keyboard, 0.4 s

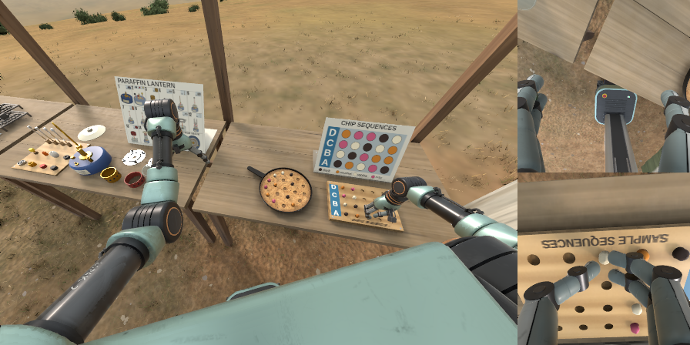R 513 734 322, 0 100 0, -98 0 18, 8, tips 0 -13 143, 12 13 145, -12 12 145. L -283 526 448, 0 100 0, 97 0 24, 126, tips 0 75 145, 12 -74 147, -12 -74 147. Base. Camera 793, 0 79 61, 100 0 0

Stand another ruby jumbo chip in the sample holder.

R> a50 r22 w11 z11 thumb 0 -9 3 index 0 8 2 middle 0 8 2
